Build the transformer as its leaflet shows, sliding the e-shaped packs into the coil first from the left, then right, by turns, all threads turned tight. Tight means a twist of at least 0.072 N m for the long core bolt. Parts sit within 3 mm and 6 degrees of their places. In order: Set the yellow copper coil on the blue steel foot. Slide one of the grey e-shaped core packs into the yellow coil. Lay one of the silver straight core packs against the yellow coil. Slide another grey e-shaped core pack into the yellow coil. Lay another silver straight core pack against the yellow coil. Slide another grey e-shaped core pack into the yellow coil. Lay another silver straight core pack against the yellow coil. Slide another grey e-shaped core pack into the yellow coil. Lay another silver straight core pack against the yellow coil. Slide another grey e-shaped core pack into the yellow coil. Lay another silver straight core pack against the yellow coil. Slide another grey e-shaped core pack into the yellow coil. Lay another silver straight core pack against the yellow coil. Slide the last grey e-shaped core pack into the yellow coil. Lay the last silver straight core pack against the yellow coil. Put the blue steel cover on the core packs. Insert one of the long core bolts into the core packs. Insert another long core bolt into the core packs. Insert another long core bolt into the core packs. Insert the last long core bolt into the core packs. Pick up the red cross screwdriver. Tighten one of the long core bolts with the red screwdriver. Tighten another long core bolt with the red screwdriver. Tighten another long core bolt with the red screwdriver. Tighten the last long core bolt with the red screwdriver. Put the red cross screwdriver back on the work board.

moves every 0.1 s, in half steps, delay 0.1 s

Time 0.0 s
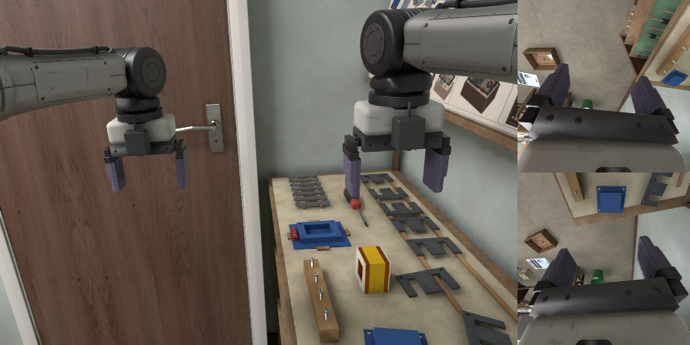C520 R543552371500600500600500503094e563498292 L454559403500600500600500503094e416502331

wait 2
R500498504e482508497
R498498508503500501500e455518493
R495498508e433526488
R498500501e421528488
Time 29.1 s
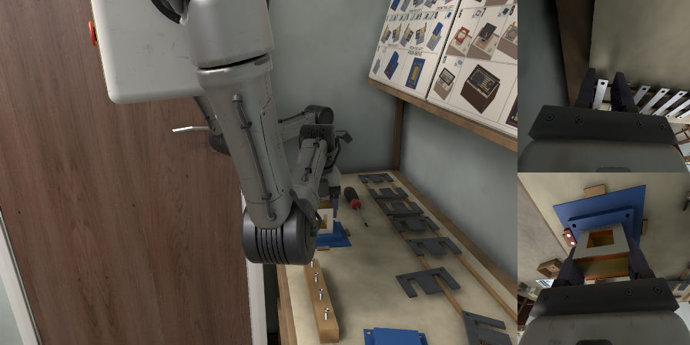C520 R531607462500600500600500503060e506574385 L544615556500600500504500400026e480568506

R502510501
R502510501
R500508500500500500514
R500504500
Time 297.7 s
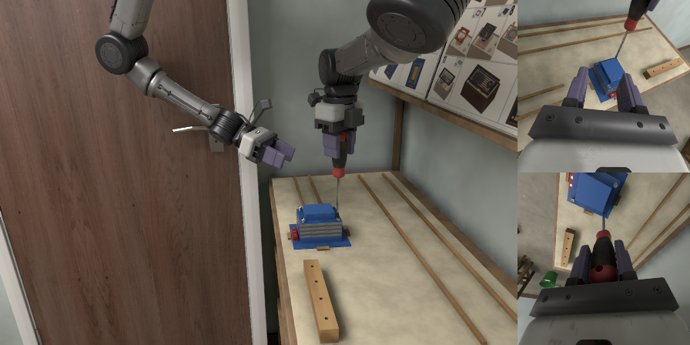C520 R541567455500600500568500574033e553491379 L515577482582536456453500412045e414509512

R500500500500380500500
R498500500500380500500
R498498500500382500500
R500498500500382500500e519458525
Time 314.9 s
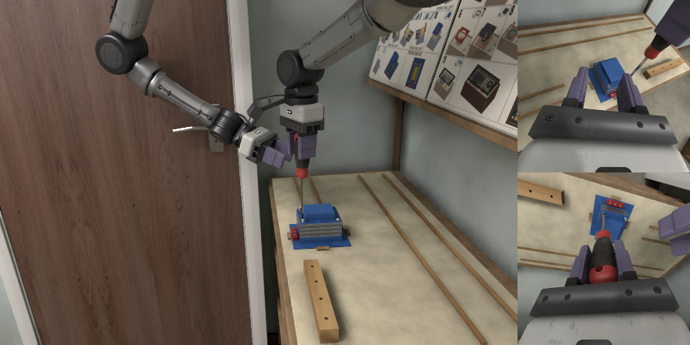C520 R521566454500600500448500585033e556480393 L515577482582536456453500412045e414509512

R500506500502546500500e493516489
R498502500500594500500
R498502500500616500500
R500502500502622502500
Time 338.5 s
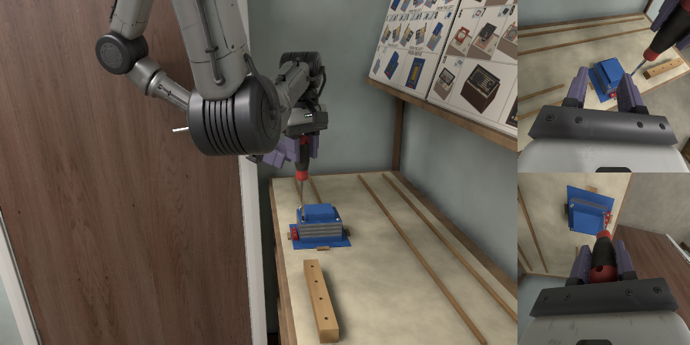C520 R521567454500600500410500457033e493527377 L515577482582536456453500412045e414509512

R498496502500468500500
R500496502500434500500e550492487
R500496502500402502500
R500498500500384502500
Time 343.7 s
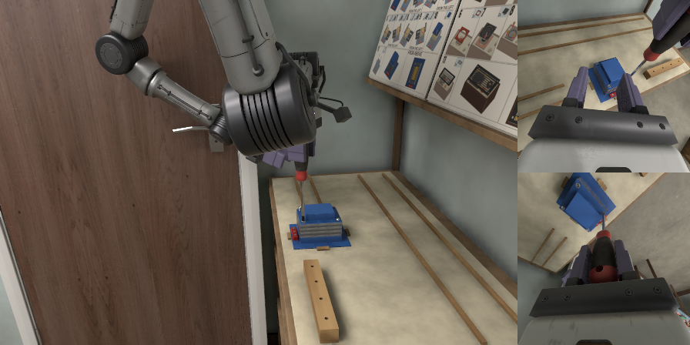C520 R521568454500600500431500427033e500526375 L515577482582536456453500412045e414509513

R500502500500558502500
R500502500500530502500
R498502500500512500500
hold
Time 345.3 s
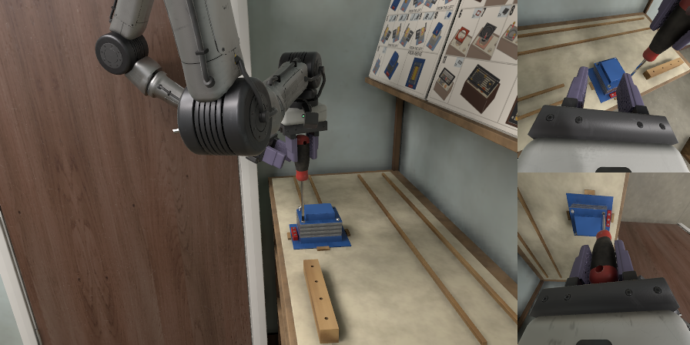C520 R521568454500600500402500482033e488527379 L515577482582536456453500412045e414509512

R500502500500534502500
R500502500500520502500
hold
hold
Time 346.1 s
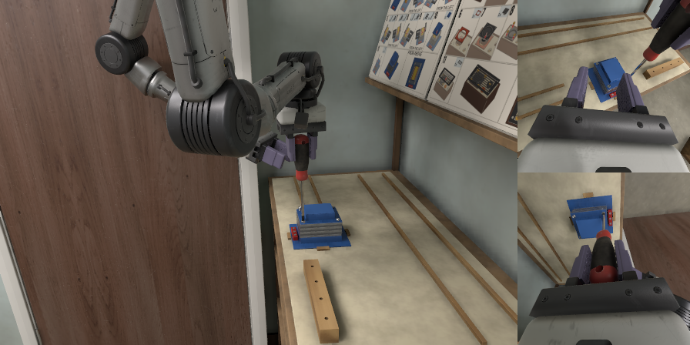C520 R521567454500600500403500475033e489527379 L515577482582536456453500412045e414509513

R500498500500378500500e587488470
R500500500500376500500
R502500500500376500500
R502500500502376502500e583474485
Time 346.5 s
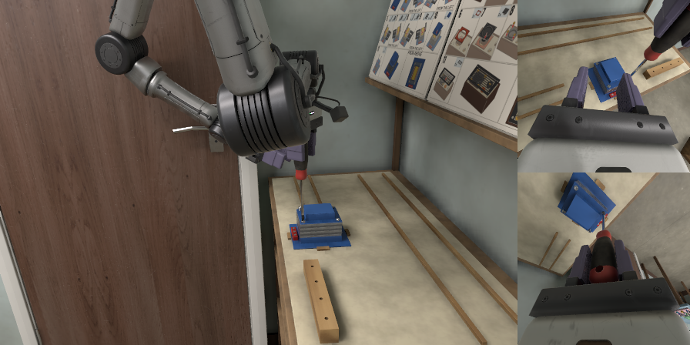C520 R521567454500600500459500409033e506524374 L515577482582536456453500412045e414509512

R500498500502376502500
R500498500500376500500
R500500502500376500500e577462501
R502500502500376500500
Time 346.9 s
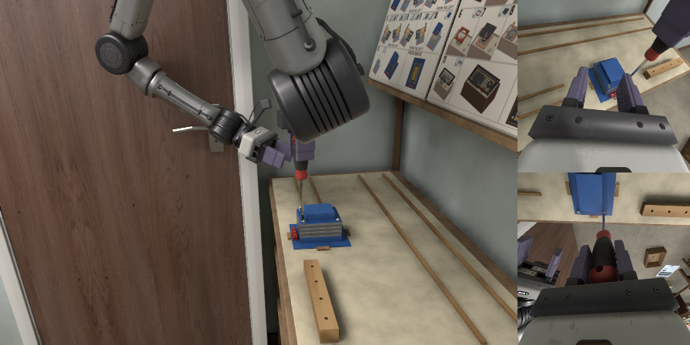C520 R521567454500600500546500411033e523517372 L515577482582536456453500412045e414509512

R502500500500376500500
R498498500500378500500
R500498500500378500500e562452517
R500500500500384502500
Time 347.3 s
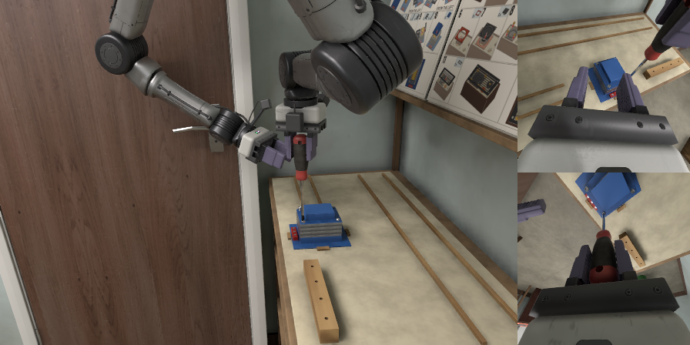C520 R521567454500600500598500480033e536508375 L515577482582536456453500412045e414509512

R502504500500426502500
R500506500
R498504502500512500500
R498502500500532500500
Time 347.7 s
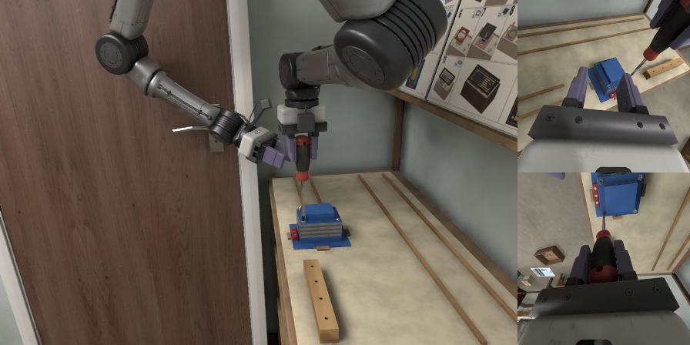C520 R521568454500600500600500509033e540505376 L515577482582536456453500412045e414509512

R498502500500542500500
R500502500502542500500
R500502500500530502500
hold
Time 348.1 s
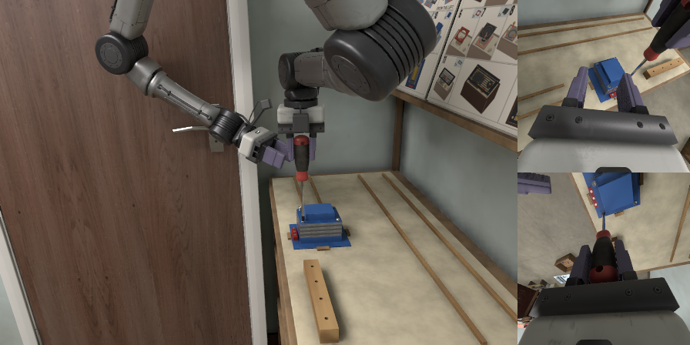C520 R521568454500600500599500485033e537508375 L515577482582536456453500412045e414509512

hold
hold
R498502500502518500500
R498502500500532500500
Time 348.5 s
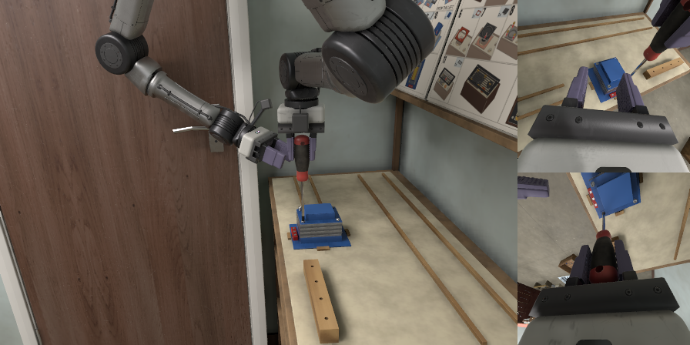C520 R521568454500600500598500481033e536508375 L515577482582536456453500412045e414509512

R498502500500536500500
R500502500500530502500
R500502500502520502500
hold
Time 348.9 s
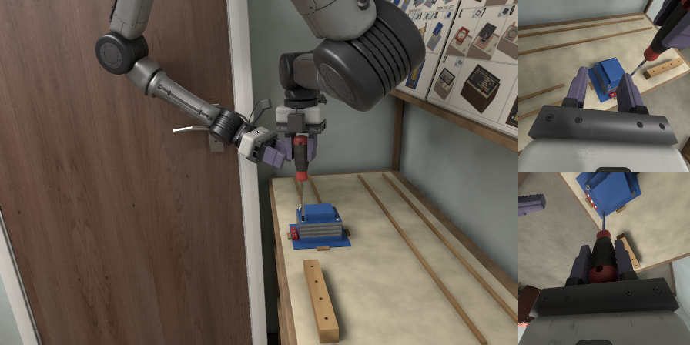C520 R521568454500600500593500464033e534510374 L515577482582536456453500412045e414509512

hold
R498502500500498500500
R498500500500490500500
R500490500e514490502
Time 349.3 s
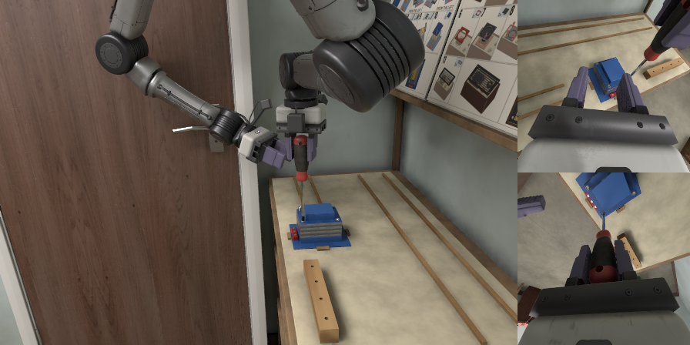C520 R521568454500600500594500466033e534510374 L515577482582536456453500412045e414509512

R500476502500488502500
R499466504500456502500
R501464510500418500500
R502476527502398500500
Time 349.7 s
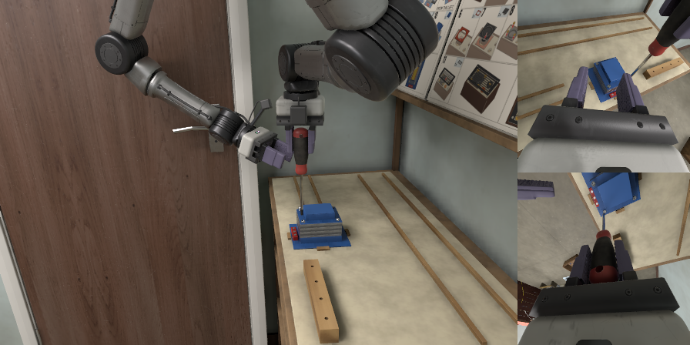C520 R521562455500600500600500497033e540505376 L515577482582536456453500412045e414509512

R500490544500394500500
R498500556500392500500
R500500559500392500500
R501498549500392500500
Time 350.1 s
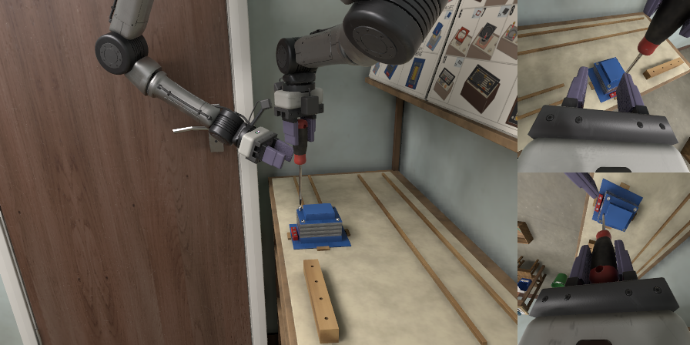C520 R521561465500600500573501568033e546495390 L515577482582536456453500412045e414509512

R499498534502392500500e519454553
R499502518502392500500e519456539
R501508506500400500500
R500512500500436500500
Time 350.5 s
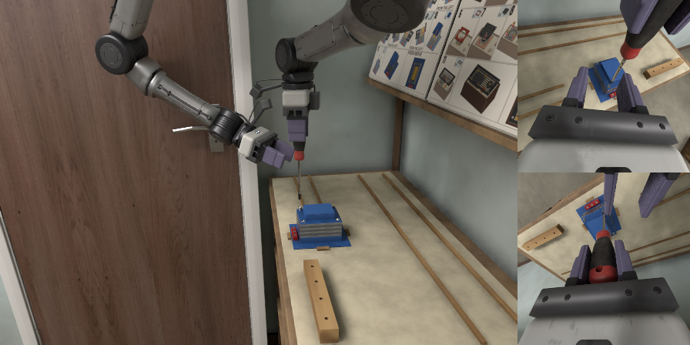C520 R521561470500600500506500600033e549487399 L515577482582536456453500412045e414509512

R500514498500476500500
R500510498
hold
hold
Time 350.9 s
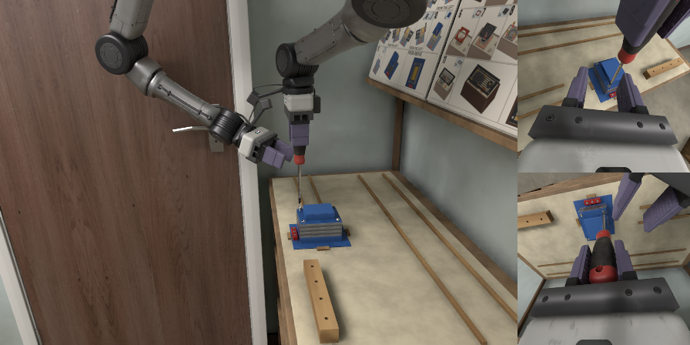C520 R521564470500600500495500600033e549487399 L515577482582536456453500412045e414509512

hold
R500504500500516500500
R500512500500530500500
R500516500500524500500
R500516500500518498500
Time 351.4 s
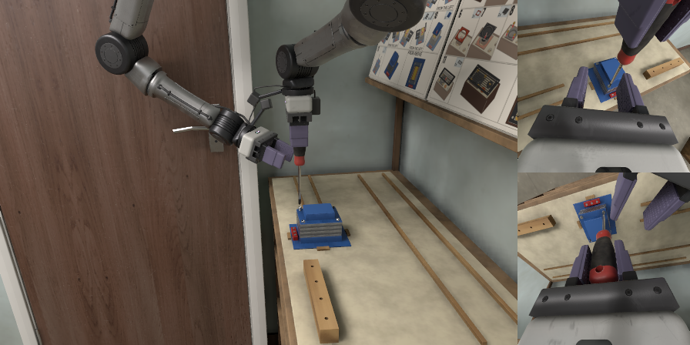C520 R521565470500600500508500600033e547489399 L515577482582536456453500412045e414509513

R500510502500548498500
R498504502500586500500
R498502500502608500500
R500502500502614500500e475538476
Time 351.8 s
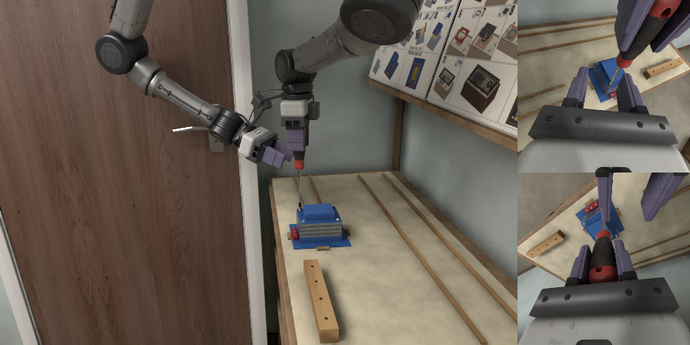C520 R521567470501600499549500587033e543495396 L515577482582536456453500412045e414509513

R500502500502614502500
R500502500502614502500
R500502500502614500500
R500502502502614500500
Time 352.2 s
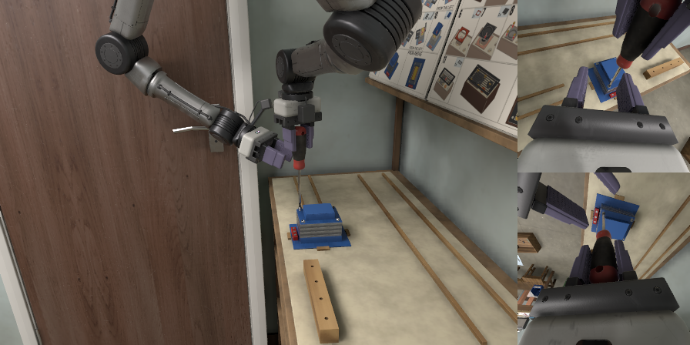C520 R521567470501600500597499523033e537504392 L515577482582536456453500412045e414509513

R500502502502614502500e460536486
R500502500502614502500
R500502500502614500500
R500502500502612500500
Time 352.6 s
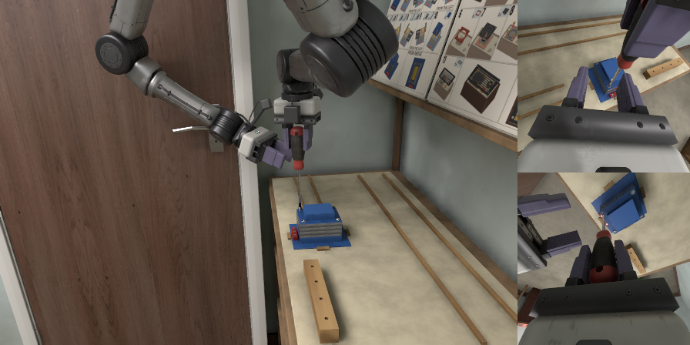C520 R521567470500600499583499445033e527511389 L515577482582536456453500412045e414509512

R500502500502612500500e449534493
R500502500502614500500
R500502502502614500500
R500502502502614500500e439524503
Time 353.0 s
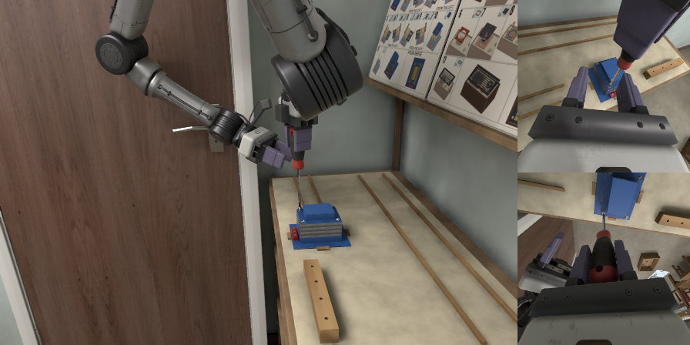C520 R521567470501600500516500401033e515518389 L515577482582536456453500412045e414509513

R500502500502614500500
R500502500502606500500
R500502500502568500500
hold
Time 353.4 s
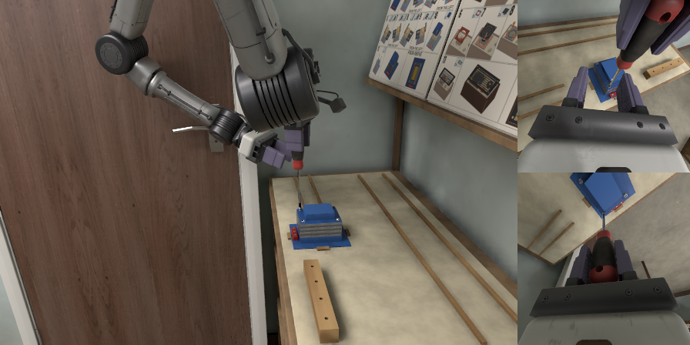C520 R520567470501600500443500418033e504522390 L515577482582536456453500412045e414509512

hold
hold
R500498502500488500500
R500496502500470500500
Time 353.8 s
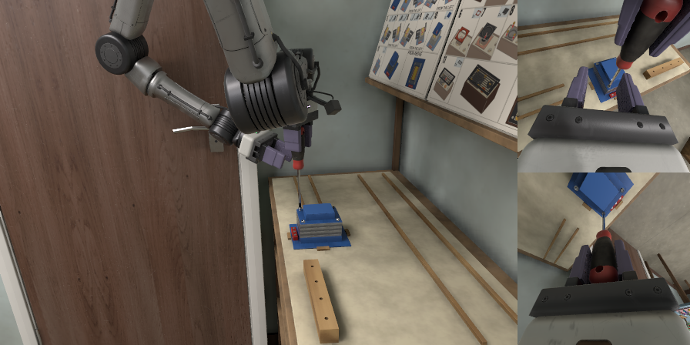C520 R521567470500600500439500420033e504522390 L515577482582536456453500412045e414509512

R500494500500434500500e546488492
R500496500500402500500
R502498500500384500500
R500498500500380502500e567470497
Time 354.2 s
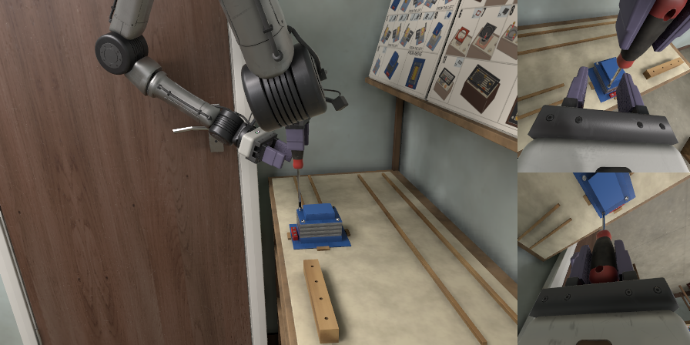C520 R521566470501600500488500401033e514518389 L515577482582536456453500412045e414509513

R500498500500382502500
R502500500500382500500
R500500500500382500500
R500498500500382500500e557460510
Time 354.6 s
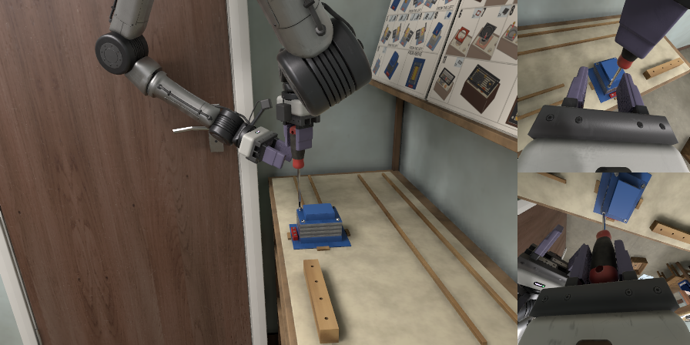C520 R521566470500600500568500427033e527512389 L515577482582536456453500412045e414509512

R500498500500382500500
R502498502500382500500
R500500502500382500500
R500500500500382500500
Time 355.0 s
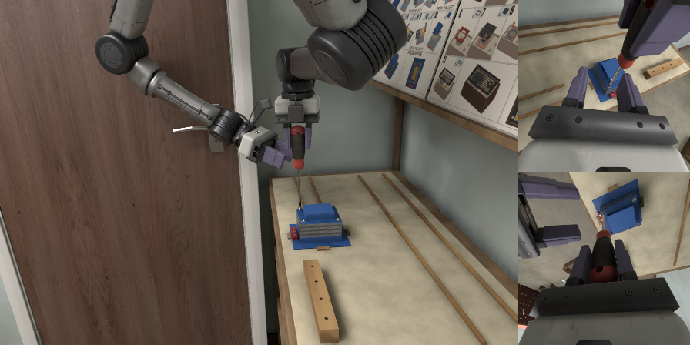C520 R521566470500600500600500503033e537503392 L515577482582536456453500412045e414509512

R500500500500382500500
R500500500500382500500e537454523
R500498502500382500500
R500498502500382500500
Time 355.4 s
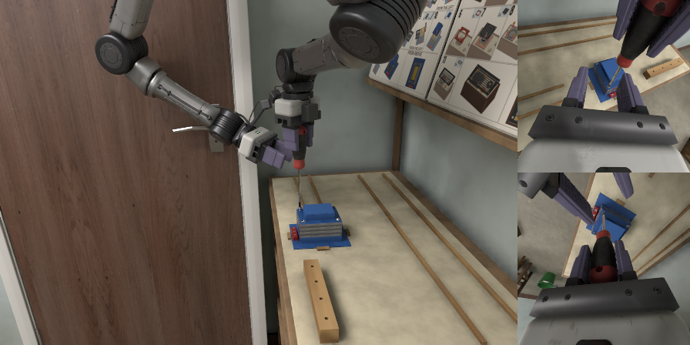C520 R521566470500600500563500578033e544494396 L515577482582536456453500412045e414509512

R498498500500382500500
R498500500500382500500
R500500500500382500500
R500500500500382500500e511472520
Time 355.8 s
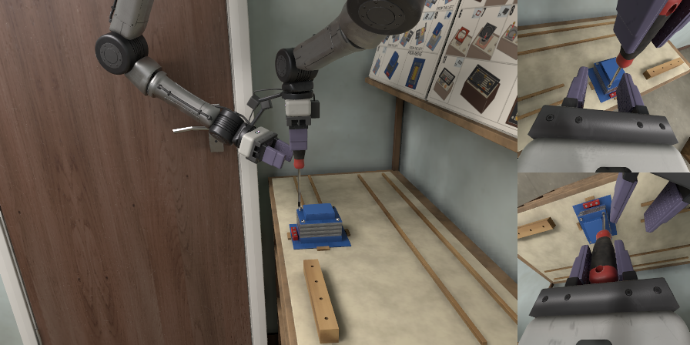C520 R521566470500600500483500599033e548486401 L515577482582536456453500412045e414509512

R500498500500382500500e508480513
R500500500500390498500e500498502
R500502500500430500500
R498506500500480500500e493514495
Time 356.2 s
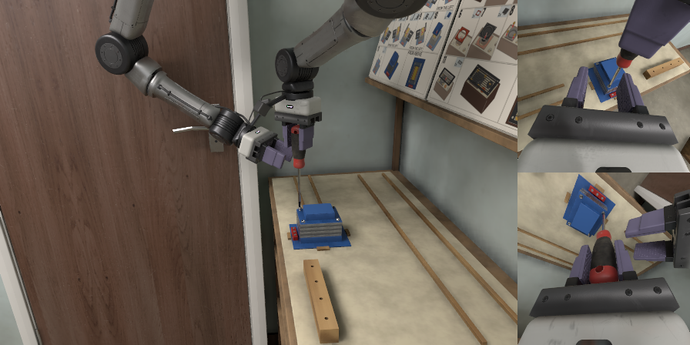C520 R521566470500600500418500557033e549484402 L515577482582536456453500412045e414509512

R500504502500544500500
R500504502500594500500
R500502500502616500500
R500502500502622502500
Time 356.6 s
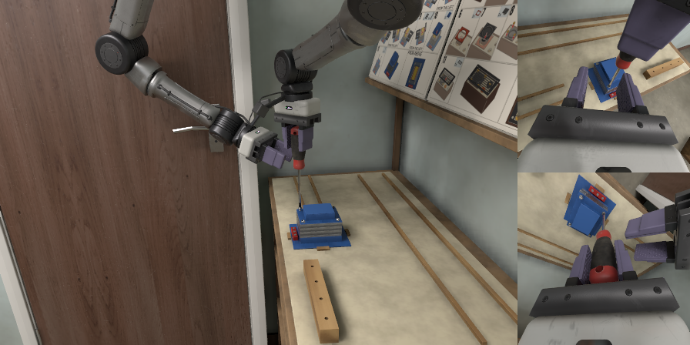C520 R521567470501600499445501584033e546491399 L515577482582536456453500412045e414509512

R500502500502622502500
R500502500502622502500
R500502500502620500500
R500502500502620500500
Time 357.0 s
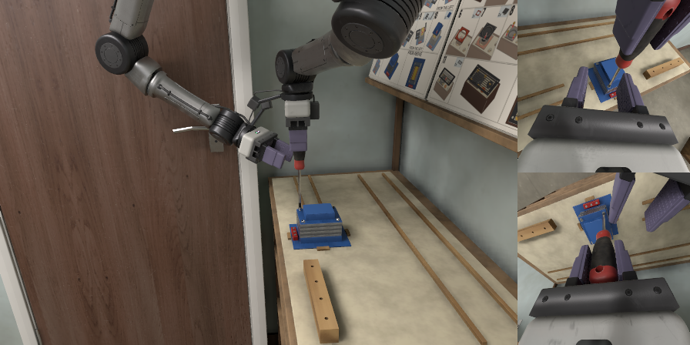C520 R521567470501600500529500596033e540500393 L515577482582536456453500412045e414509512

R500502500502622502500e464540483
R502502500502622502500
R500502500502620502500
R500502500502620500500
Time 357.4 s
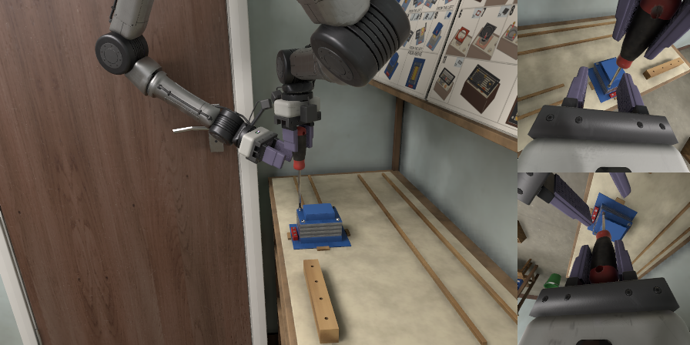C520 R521567470500600500592500539033e531508390 L515577482582536456453500412045e414509513

R500502500500622500500
R500502500500622502500e450532495
R500502500502618502500e458526496
R500502500502616500500
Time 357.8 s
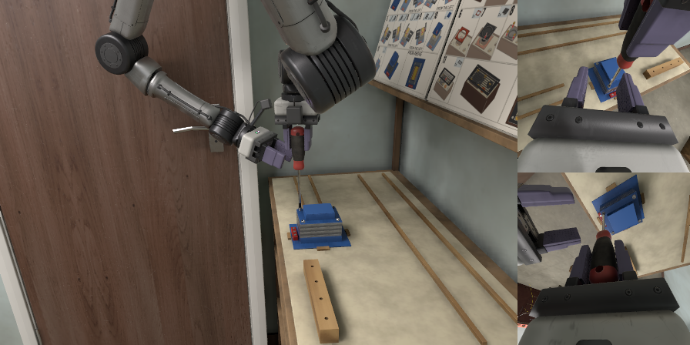C520 R521567470500600500589500454033e521515388 L515577482582536456453500412045e414509513

R500502502500618500500
R500502502500620500500
R500502500502618500500e437522505
R500502498502616500500e455514504
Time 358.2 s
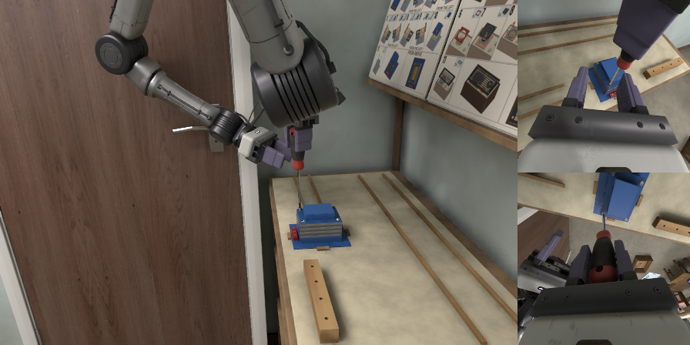C520 R521567470500600499523499403033e508521389 L515577482582536456453500412045e414509513

R500502500502614500500e477506503
R500502500500614502500e494502501
R500502500500582500500e502500500
R500502500500538500500
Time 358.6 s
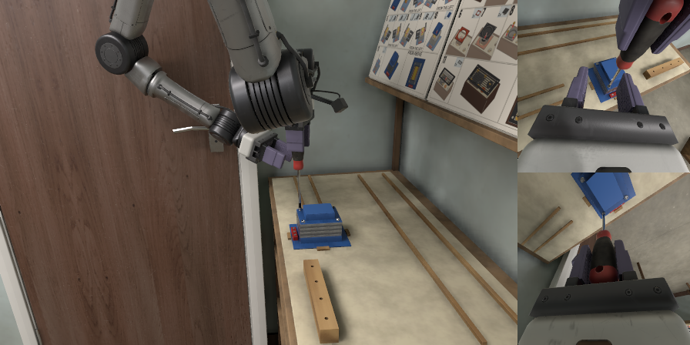C520 R521567470500600500446500416033e505521390 L515577482582536456453500412045e414509512

hold
hold
R500498500500488500500
R500496500500470500500
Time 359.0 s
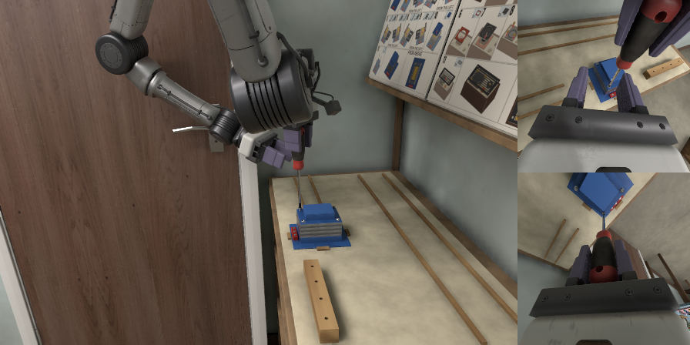C520 R521567470500600500439500421033e506521390 L515577482582536456453500412045e414509512

R500494502500434500500
R500496502500400500500e561478495
R500498502500384500500
R502500500500382502500
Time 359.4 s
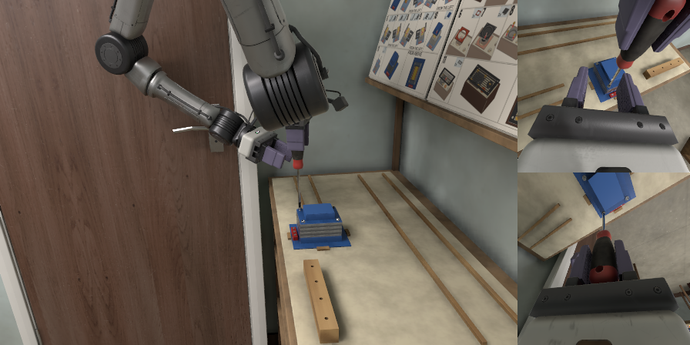C520 R521566470501600500489500401033e516518388 L515577482582536456453500412045e414509512

R500500500500382502500e564468501
R500498500500382500500
R500498500500382500500
R500498500500382500500
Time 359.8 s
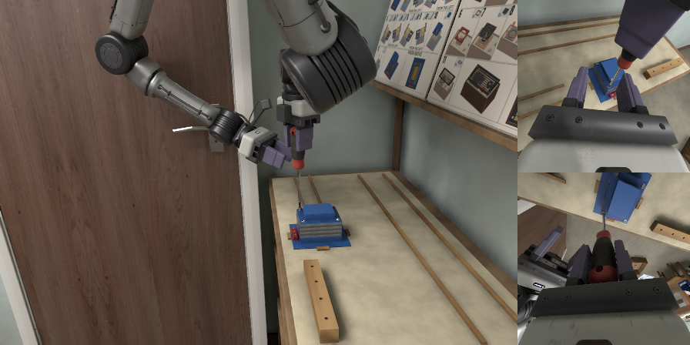C520 R521566470500600500568500426033e528511389 L515577482582536456453500412045e414509513

R500500500500382500500e551458513
R500500502500382500500
R500498502500382500500
R500498500500382500500
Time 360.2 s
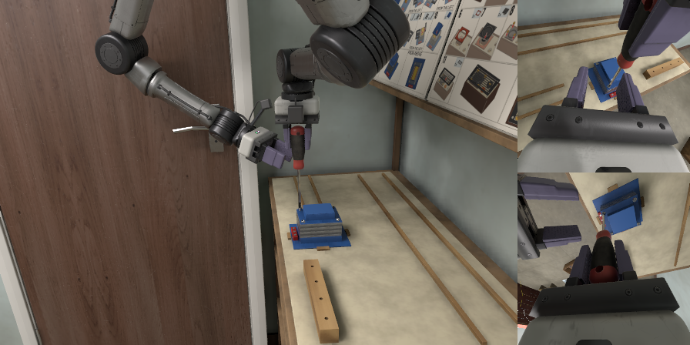C520 R521566470500600500600500503033e538502392 L515577482582536456453500412045e414509512

R500500500500382500500
R500500500500382500500
R500498502500382500500e531454527
R500498502500382500500
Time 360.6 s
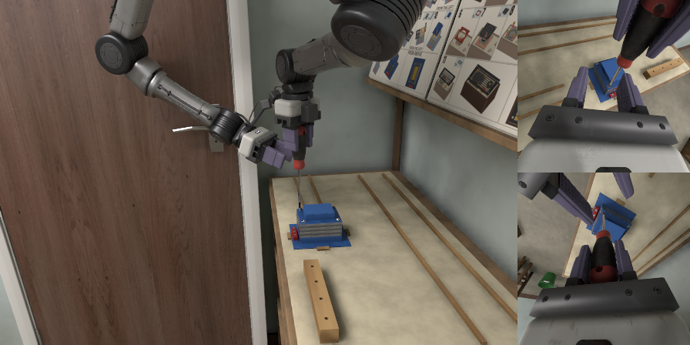C520 R521566470500600500563500577033e545494396 L515577482582536456453500412045e414509512

R500498502500382500500
R500500500500382500500
R500500500500382500500
R500500500500380500500e508480513
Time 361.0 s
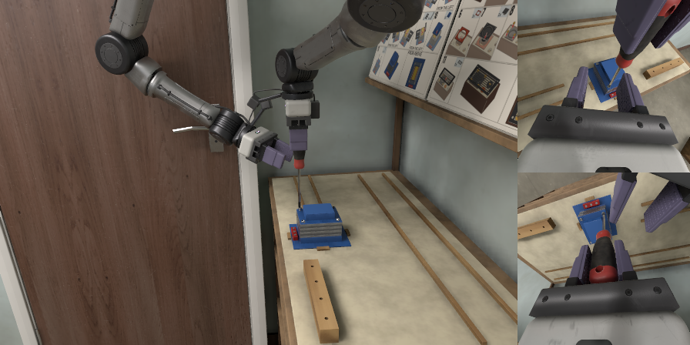C520 R521566470500600500483500599033e549485401 L515577482582536456453500412045e414509512

R500498500500380500500e503492505
R498500500500390500500e500500500
R500502500500430500500e496506497
R500506500500480500500e491520489
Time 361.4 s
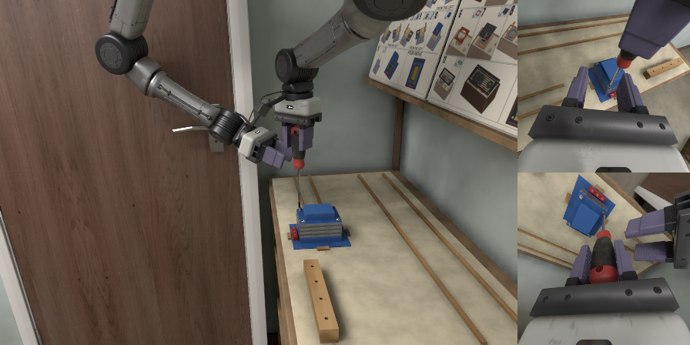C520 R521566470500600500418500557033e549485402 L515577482582536456453500412045e414509512

R500506500500544500500e483538477
R500504500502594500500
R500502500502618500500
R500502500502622502500
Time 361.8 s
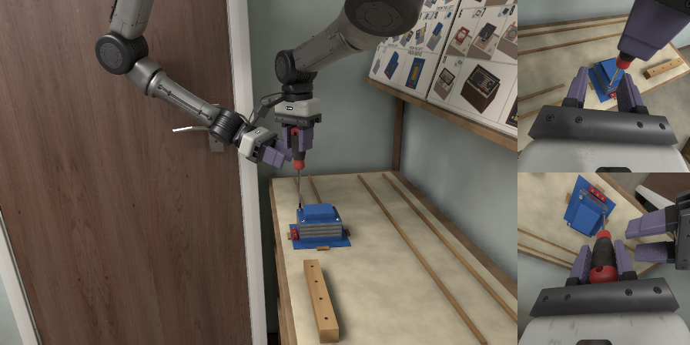C520 R521567470501600500445500584033e545493397 L515577482582536456453500412045e414509513

R500502502502622502500
R500502502502622500500
R500502502502622500500
R500502500502620502500
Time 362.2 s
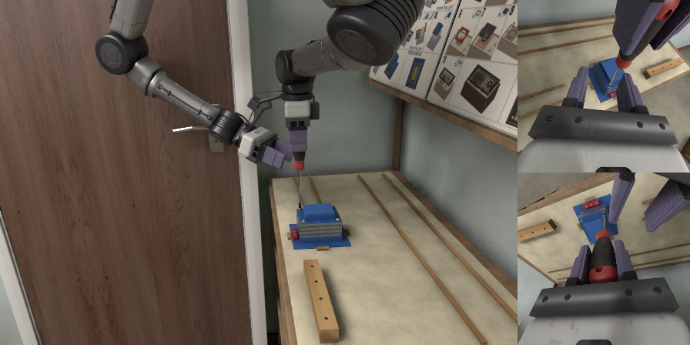C520 R521567470501600500529500596033e538502393 L515577482582536456453500412045e414509513

R502502500502620502500
R500502500502620502500
R500502500502622500500
R500502500502622500500
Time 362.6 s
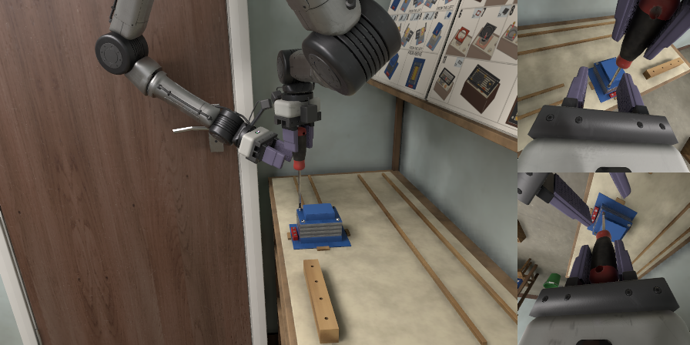C520 R521567470500600500592500539033e528511389 L515577482582536456453500412045e414509513

R500502500502618502500e456528494
R500502500502616502500
R500502502500618502500e452526499
R498502502500620500500
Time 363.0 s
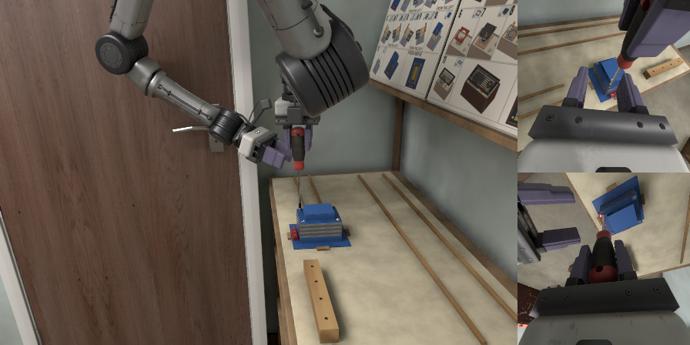C520 R521567470500600500590500456033e518517388 L515577482582536456453500412045e414509513

R500502500500620500500
R500502500502620500500
R500502500502618502500e453512505
R500502500502616500500e479504503
